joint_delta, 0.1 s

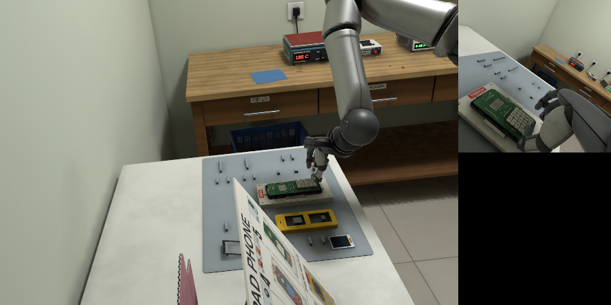R joints 123 48 26 135 63 87 12, 370 -266 876, 32 -7 -94, -18 -98 2, 20, tips 13 17 91, 14 62 92, 5 37 62, -8 34 55. Torso joints 779. Base. Camera 696 491 1418, -16 -85 -50, -97 24 -9

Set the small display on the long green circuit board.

R482477522499517506520505t500497500i500503500m500500499r500500500 B500500500
